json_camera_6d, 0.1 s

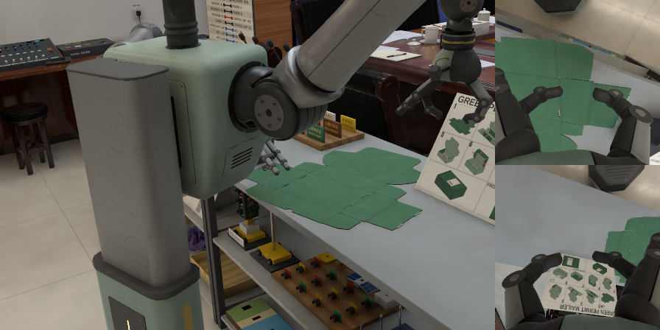R 412 -90 1138, 7 92 38, -75 -20 62, 43, tips 0 -31 129, 23 103 129, 0 29 130, -23 103 129. L 35 14 1728, 16 95 28, -66 -11 75, 42, tips 0 31 129, 23 -103 129, 0 -29 130, -23 -103 129. Base. Camera 738, -7 -92 -38
{"right": {"position": [0.412, -0.090, 1.138], "rotation": [-0.654, 0.329, -0.681, -0.754, -0.205, 0.624], "gripper": 0.043, "thumb": [0.000, -0.031, 0.129], "index": [0.023, 0.103, 0.129], "middle": [0.000, 0.029, 0.130], "ring": [-0.023, 0.103, 0.129]}, "left": {"position": [0.035, 0.014, 1.728], "rotation": [-0.737, 0.305, -0.604, -0.657, -0.109, 0.746], "gripper": 0.042, "thumb": [0.000, 0.031, 0.129], "index": [0.023, -0.103, 0.129], "middle": [0.000, -0.029, 0.130], "ring": [-0.023, -0.103, 0.129]}, "base": [0.000, 0.000, 0.000]}

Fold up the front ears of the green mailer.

{"right": {"position": [0.413, -0.090, 1.138], "rotation": [-0.654, 0.330, -0.681, -0.754, -0.205, 0.625], "gripper": 0.043, "thumb": [0.000, -0.032, 0.129], "index": [0.023, 0.102, 0.129], "middle": [0.000, 0.029, 0.131], "ring": [-0.023, 0.102, 0.129]}, "left": {"position": [0.035, 0.031, 1.738], "rotation": [-0.721, 0.309, -0.620, -0.674, -0.103, 0.732], "gripper": 0.042, "thumb": [0.000, 0.032, 0.129], "index": [0.023, -0.102, 0.129], "middle": [0.000, -0.029, 0.131], "ring": [-0.023, -0.102, 0.129]}, "base": [0.000, 0.000, 0.000]}
